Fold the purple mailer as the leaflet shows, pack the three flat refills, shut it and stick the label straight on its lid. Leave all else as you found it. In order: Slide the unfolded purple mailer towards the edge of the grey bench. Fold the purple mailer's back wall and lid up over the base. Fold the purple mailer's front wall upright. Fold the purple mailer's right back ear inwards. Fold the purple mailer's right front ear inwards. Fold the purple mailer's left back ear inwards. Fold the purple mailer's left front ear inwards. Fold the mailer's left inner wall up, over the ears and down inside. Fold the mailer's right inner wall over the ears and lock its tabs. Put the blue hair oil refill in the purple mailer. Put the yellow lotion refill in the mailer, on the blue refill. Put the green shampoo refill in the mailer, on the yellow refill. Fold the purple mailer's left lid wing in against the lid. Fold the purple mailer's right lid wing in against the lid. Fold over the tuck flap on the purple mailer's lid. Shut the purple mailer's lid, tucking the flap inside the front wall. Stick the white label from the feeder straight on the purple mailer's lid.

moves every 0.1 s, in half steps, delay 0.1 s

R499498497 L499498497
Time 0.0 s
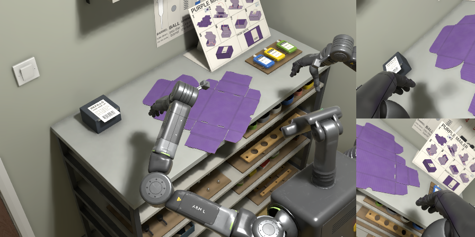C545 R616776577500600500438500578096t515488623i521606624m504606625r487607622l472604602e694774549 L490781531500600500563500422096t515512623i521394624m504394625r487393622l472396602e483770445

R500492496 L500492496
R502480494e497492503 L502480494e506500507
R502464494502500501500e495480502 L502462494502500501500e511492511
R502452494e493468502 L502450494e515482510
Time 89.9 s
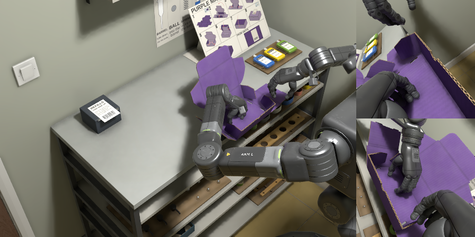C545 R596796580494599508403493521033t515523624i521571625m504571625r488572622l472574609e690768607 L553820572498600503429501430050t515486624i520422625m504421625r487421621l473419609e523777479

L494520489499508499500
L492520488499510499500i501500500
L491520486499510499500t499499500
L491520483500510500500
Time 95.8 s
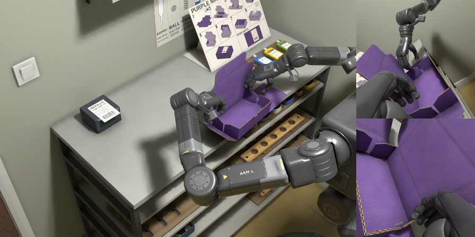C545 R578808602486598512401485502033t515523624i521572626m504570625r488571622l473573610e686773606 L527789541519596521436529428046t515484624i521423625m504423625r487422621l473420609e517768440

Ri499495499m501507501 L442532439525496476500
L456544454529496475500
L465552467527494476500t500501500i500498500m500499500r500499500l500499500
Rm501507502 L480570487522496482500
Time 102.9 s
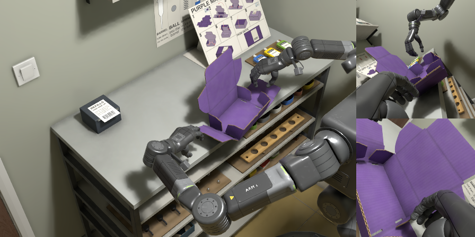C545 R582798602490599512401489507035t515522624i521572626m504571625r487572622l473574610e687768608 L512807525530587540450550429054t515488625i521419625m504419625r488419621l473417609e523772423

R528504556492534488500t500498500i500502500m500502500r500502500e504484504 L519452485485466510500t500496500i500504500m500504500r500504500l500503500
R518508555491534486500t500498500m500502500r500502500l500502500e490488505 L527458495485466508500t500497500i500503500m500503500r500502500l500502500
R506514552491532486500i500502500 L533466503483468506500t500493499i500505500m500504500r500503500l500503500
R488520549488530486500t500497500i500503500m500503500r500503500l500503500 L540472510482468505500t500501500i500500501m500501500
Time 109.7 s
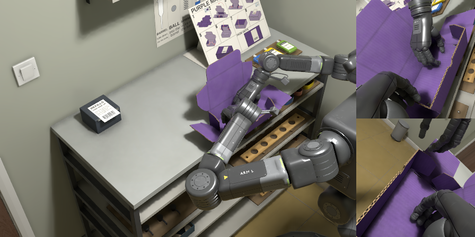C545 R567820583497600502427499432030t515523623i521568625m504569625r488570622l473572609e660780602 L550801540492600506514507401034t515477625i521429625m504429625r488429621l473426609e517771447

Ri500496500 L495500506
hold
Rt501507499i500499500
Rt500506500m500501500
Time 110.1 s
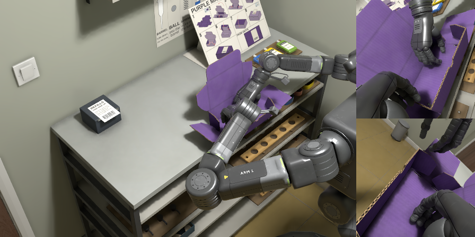C545 R567820583497600502427499432027t515524624i521566625m504568625r488570622l473572609e660780602 L549801541492600506514507401034t515477625i521429625m504429625r488429621l473426609e517771447

Rt500504500i500501500
Rt500503500i500502500m500502500
Rt500501500 L497502503
L497516503
Rt500503500 L496528504
Rt500506500i500500501m500499500 L492526509
Rt501508499i500499500m500498500 L486516515
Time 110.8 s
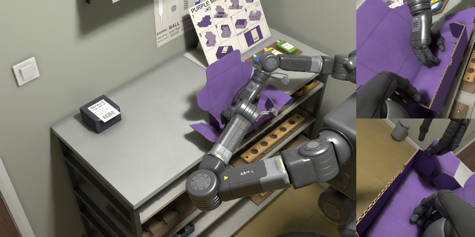C545 R567820583497600502427499432028t515524623i521566624m504569625r488570622l473572609e660780602 L549805541492600506514507401033t515477625i521429625m504429625r488429621l473426609e518773447

L484512518
L485512516
Rt500506500i500500501m500501500 L489512512
Rt500505500 Lm500499501
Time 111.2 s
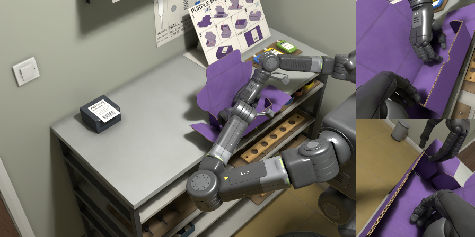C545 R567820583497600502427499432027t515525623i521566625m504567625r488570622l473572609e660780602 L546806544492600506514507401033t515477625i521429625m504430625r488429621l473426609e518774448

Rt500504500i500501500 L497506500
Rt500503500
Rt500502500i500502500 Lm500498501
Rm500501500 L494496500500502500500
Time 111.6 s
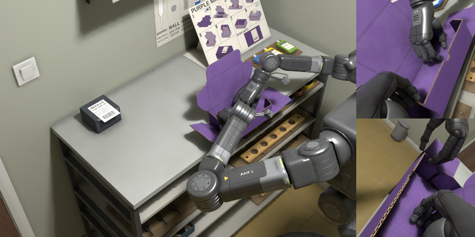C545 R567820583497600502427499432028t515525623i521566625m504568625r488570622l473572609e660780602 L546807544492600506514507401034t515477625i521428626m504430625r488429621l473426609e518774448

Rt500503500 L486470495503508497500i499502500
Rt500504500i500501500m499500500 L473448488506516497500t500501500i499501500m500497501r500499500l500499500
Rt500506500i500500501m500499500 L460452479508526494500m500499500
L452470472511532494500t500501500i500499500r500498500
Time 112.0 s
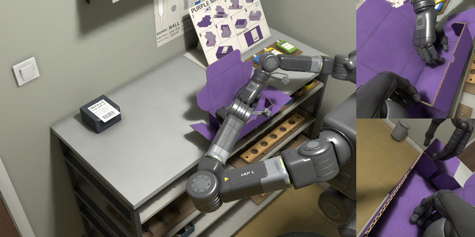C545 R567820583497600502427499432028t515524623i521566624m504569625r488570622l473572609e660780602 L543801542494599509506509401035t515478625i520429626m504427626r488428621l473426609e517769441

Rt501507500i500499500 L448482471512534492500t500501500m500500499
Rt500506500i500501500 L448482471512536492500t500502500i501498500l500499500
Rt500504500i500502500 L448482474511536494500t500501500m500499500r500499500
Rt500503500m500501500 L448484474511534494500t500502500i500498500m500498500r500499500l500498500
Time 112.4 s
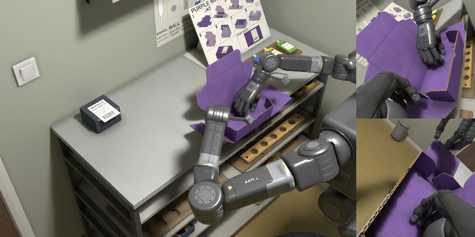C545 R567820583497600502427499432027t515525624i521566625m504568625r488570622l473572609e660780602 L533796536502598518483518403037t515479625i521427626m504427625r488427621l473425609e519764428

Rt500502500i500502500 L448484474512534492500
Rt500501500 L451484476511532494500m500499500
L470490486508522497500
Rt500502500
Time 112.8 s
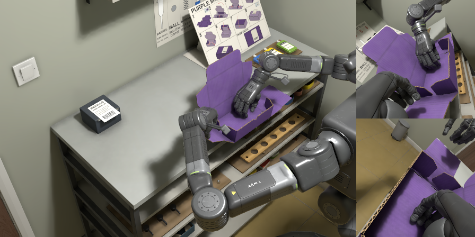C545 R567820583497600502427499432029t515524624i521566624m504569625r488570622l473572609e660780602 L524793531510596524463526411040t515481625i521426626m504426625r488426621l473423609e520764424

Rt500506499i500500501m500499500 L500500503
Rt501508499i500499500
Rt501509499
Rm500499500
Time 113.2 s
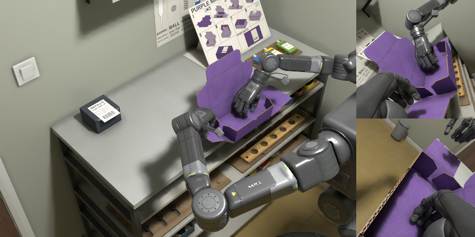C545 R567820583497600502427499432029t515524623i521566625m504568625r488570622l473572609e660780602 L524793531511596525461527412040t515481625i521426626m504426625r488426621l473423609e520764424

Rt501508499
Rt500507500
Ri500499500 L500502503
Rt500506500m500501500
Rt500505500i500501500
Rt500503500
Rt500502500i500502500 Lt500498500i500501500m500501500
Rt500501500m500501500 L487508496508502494500t501496500i500502500r500501500l500502500
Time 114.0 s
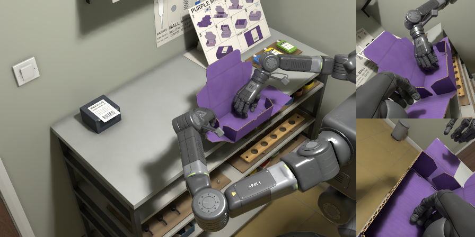C545 R567820583497600502427500432028t515524624i521567624m504568625r488570622l473572609e660780602 L524793531511596525461527412040t515480625i521426626m504426625r488426621l473423609e520764424

Rt500502500 L471518487522506488500t501492498i500505499m500502499r500503500l500503500e512506475
Rt500505500i500500501m500499500 L457528479531510485500t500498500i500502500m500501500
Rt501508499i500498500 L451530476535510483500t500496500i500503500m500502500r500503500l500503500
Rt501510499m500498500 L454534482536510482500t500501500i500501500
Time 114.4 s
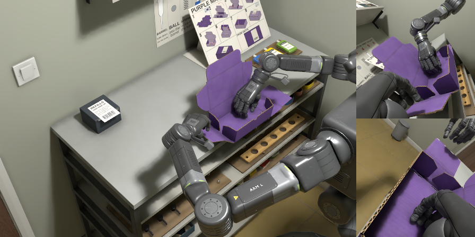C545 R567820583497600502427499432028t515524624i521566625m504568625r488570622l473572609e660780602 L517797527522588541460547421032t515475624i521430625m504428625r488429621l473427609e523767419

Rt501509499 L458540486536510482500t500498500i500502500r500502500
Rt501507499 L467550494533512482500t500494499i500504499m500502500e514572526
Rt500505500i500501500m500501500 L477562504532512480500t500501500i500501500m501500500e519594547
Rt500504500 L491564516529512480500t500497500i500502500m500502500e525598558
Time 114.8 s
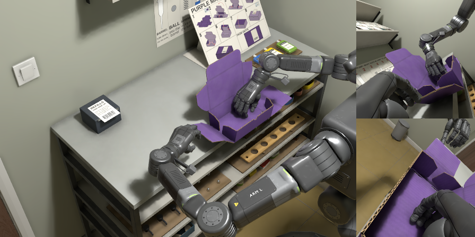C545 R567820583497600502427499432027t515524623i521566624m504567625r488570622l473572609e660780602 L511808526539570561463572441027t515473624i521433625m504429625r488431621l473428609e526781424

Rt500503500 L505558524525510485500t500504501i500498501e526586560
Rm500501500 L520540532514506491500e524564547
Rt500504500 L532524536e522546529
Rt500505500 L530500533499502501500t500503500i500497500m500498500r500498500l500498500e512522514
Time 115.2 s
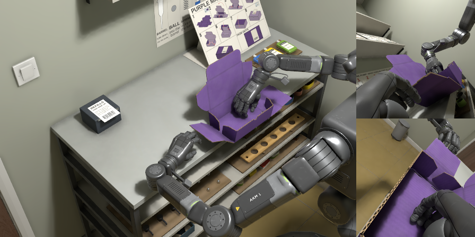C545 R567820583497600502427500432028t515524623i521566624m504569625r488570622l473572609e660780602 L514814531545561565466579449029t515475625i521431626m504431625r488431621l473428609e531795433

Rt500507499i500500501m500499500 L522484523493504505500t499500500i500500499m500501500r499500500l500501500
Ri500499500 L510476515490508507500t500504500i500496500m500496500r500496500l499497500
L505476510489508509500t500501500i501500500m500499500r500499500l499500500
L503478508489506509500t500505500i500495500m500495500r500495500l500495500
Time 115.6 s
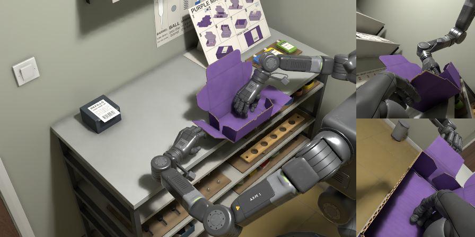C545 R567820583497600502427499432028t515524623i521566624m504568625r488570622l473572609e660780602 L517811534545567560460575447034t515478625i521429626m504429625r487428621l472426609e530793435

Rt500506500i500501500 L506478508488506508500t500500499i500499500m500499500r500499500l501500500
L505476510486508509500t500505500i500495500m500495500r500495500l500495500
L508476512483508512500t500501500i500499500m500499500r500499500l500499500
L510472515482508516500t500506500i500495500m500494500r500495500l500494500
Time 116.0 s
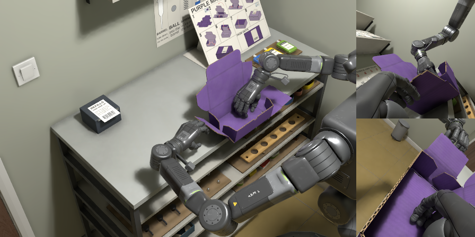C545 R567820583497600502427499432027t515525623i521566624m504568625r488570622l473572609e660780602 L519806536542576549451564441041t515481624i521425625m504425625r487424621l473422609e526789436

Rm500501500 L513470518481510518500t500501500i500499500m500498500r500499500l500498500
Rt500505500 L515466519481512518500t500505500i500495500m500494500r500495500l500495500
Rt500504500 L516468523481512518500t500501500i500498500m500497500r500498500l500497500
L518472525482510516500t500506500i500495500m500493500r500495500l500495500
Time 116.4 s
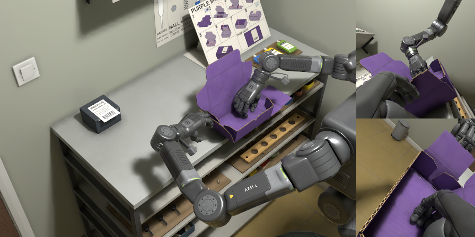C545 R567820583497600502427500432028t515524624i521566624m504568625r488570622l473572609e660780602 L522801538535586537440551438049t515485624i521421625m504420625r487420621l473417610e522783441

Rt500505500 L519476526485510513500t500502500i500498500r500498500l500498500
L521480525488508513500t500506500i500495500m501492500r500495500l500497500
L521482525489506512500t500502500i500499500m501495500r500498500l500496500
L521486525489504512500t501506500i500495500m501493500r500495500l500496499e490480526
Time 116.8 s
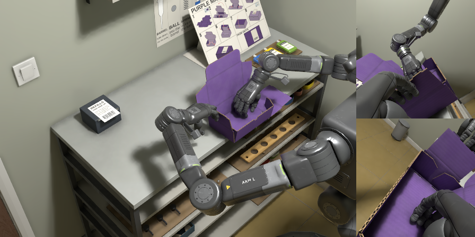C545 R567820583498600502427500432028t515525624i521567624m504569625r488570622l473572609e660780602 L526797543529592527432539438060t514490624i521417625m504413625r487416621l472412609e520779448

L524488525489502512500t501503500i500499500r500499500
L528490529488500513500t500506500i500494500m500493500r500495500l500497499
L535490535485500516500t500505500i500495500m499493500r500495500l500498500
L537494537485500516500i500495500
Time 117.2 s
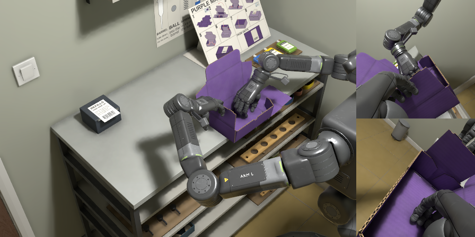C545 R567820583498600502427500432028t515524624i521566624m504569625r488570622l473572609e660780602 L532795549518597516428524435073t515496624i521411626m504406625r487410622l472408608e518775454

L534498531486498515500t500501500i500499500m499498500l500499500
L528506526489496512500
L525514523492496509500t500499500i500499500m500497500r500501500l500501500
L522518523492496509500i500499500m500499500l500501500
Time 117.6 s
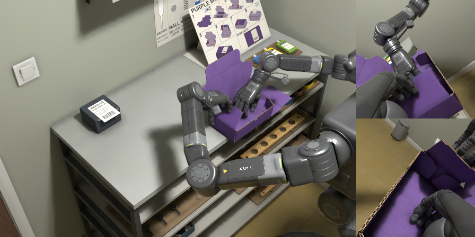C545 R567820583498600502427500432028t515525624i521567624m504569625r488570622l473572609e660780602 L537796553510599509428514432073t515496624i521410626m504407625r487409622l473411609e518774461

L518520525492498509500t500495500i500502500m500501500r500503500l500501500
L515522525490498510500t500488500i500506500m500504500
Rt500504500 L515524522489500512500t501478499i499511500m500506500r500504500l499499499
L512524517489500512500t501478498i499512500m500508500l499499499
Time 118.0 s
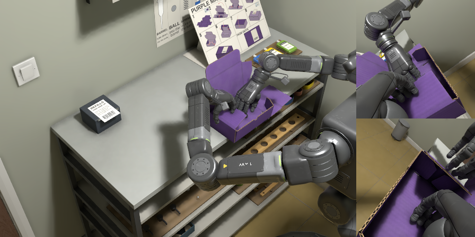C545 R567820583497600502427500432028t515525624i521567624m504569625r488570622l473572609e660780602 L540800557504600503428505431056t515484624i521416626m504411625r487412622l474414610e519773467

L509522511492500509500t500507500i500499500m500504500
L505516507l499497499
L502508504i500492499l499497499
Li500494499l499496499
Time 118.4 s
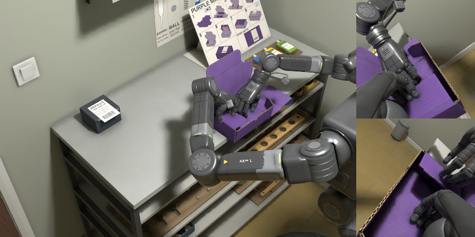C545 R567820583497600502427499432028t515525624i521567624m504569625r488570622l473572609e660780602 L542803558500600500428500430060t515490624i521415625m504416625r487414622l473416611e519773470

Li500495500l499497499
Li500500501m500499501
R501518499 Li500502500l499497499
R501478499 Li500503500
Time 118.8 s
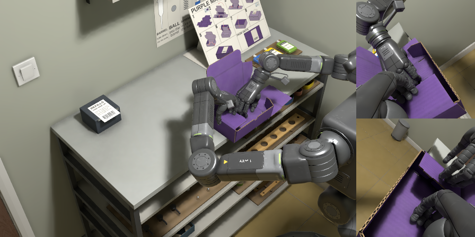C545 R567820583498600502427500432027t515526624i521567624m504569625r488570622l473572609e660780602 L542803558500600500428500430061t515491624i521414625m504416625r487414622l473416611e519773470

R503434500 Ll499496499
R510394504t500497501i500503501m500501501e505452518
R520390508500504503500 Lm499499500
R525418515502516504500 Ll499497499
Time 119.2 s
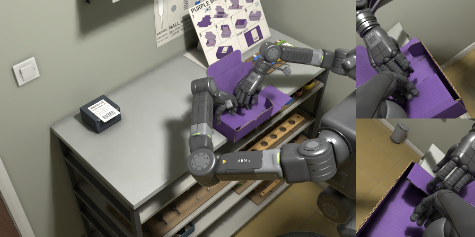C545 R569804584497600501426498432029t515525624i521569625m504569626r488570622l473572609e661773605 L541803559500600500428500430061t515491624i521415625m504415625r487414622l473414610e519773469

R523452522500530506500 Ll500498499
R519482526502538507500
R517496526502538507500t500499500m500501500r500501500l500501500
R515504522502538507500 Ll499498499
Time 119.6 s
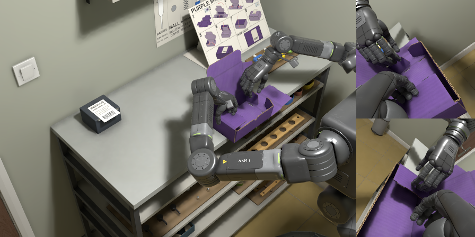C545 R573798589493600504411495454031t515524625i521570625m504570626r488571622l473573609e670771607 L542803559500600500428500430061t515491624i521415625m503415625r487414622l474415610e519773469

R515504522502540507500 Ll499497499
R514506521503540508500 Lm501499501l499497499
R512506522503538508500t500499500i500501500 Ll499496499
R512506522502538507500
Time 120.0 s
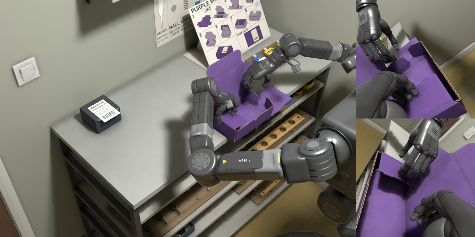C545 R575800594489599507403491477032t515523625i521570625m504571626r488571622l473573609e678772607 L542803559500600500428500430061t515491624i521415625m504415625r487414622l473416611e519773469

R512504522502540507500
R514506521503540506500 Ll499497499
R512506519503536506500 Ll499498499
R508502512502522504500
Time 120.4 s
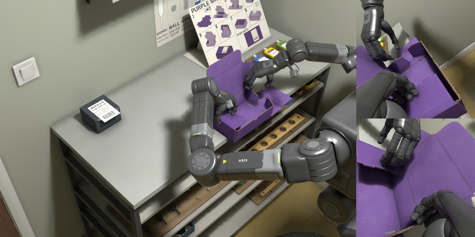C545 R577801599487598512401487504033t515523625i521571625m504571626r488571622l473573609e682774606 L542803559500600500428500430061t515491624i521415625m504415626r487414622l473414610e519773469

hold
Lm500499500l500497499
hold
Ll499497499
Ll499497499
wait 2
Ll499497499
Ll499496499
Ll499497499
Ll499496499
hold
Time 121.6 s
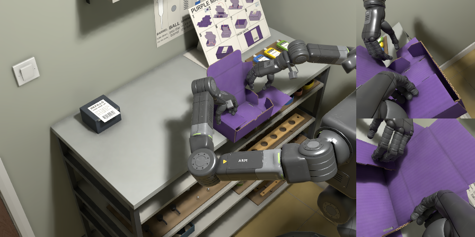C545 R577801599487598513401486507033t515523625i521571625m504571626r488571622l473573609e683774606 L542803559500600500428500430061t515491624i521415625m504415625r487414622l473415610e519773469

R501508496
R501524496 Ll500498499
R505530491 Ll500498499
R514524485
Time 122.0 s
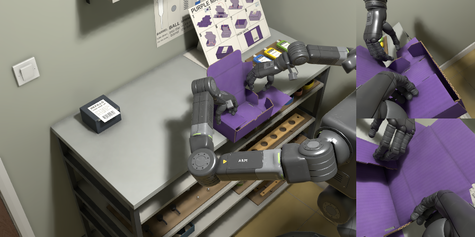C545 R578805599487598512401486507033t515523625i521571625m504570626r488571622l473573609e683776606 L542803559500600500428500430061t515491624i521415625m504415625r487414622l473413610e519773469

R515516484 Ll499498499
R510516490m500501500 Lm499499500
R503512497e503498500 Ll499498499
hold
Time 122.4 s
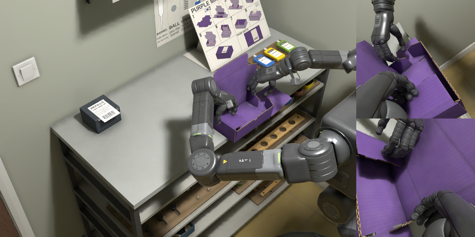C545 R579807596486598513401485507032t515523625i521571625m504569625r488571622l473573609e685777605 L542803558500600500428500430061t515491624i521415625m504415625r487414622l473415610e519773469

Ri500499500m500503501
Lm500499500l499497499
Rm500504501
Ri500499500l499501500 L500502500t500498500i500502500m500502500r500503500
R501504501m500505501 L503510503t500495500m500501500l499499499
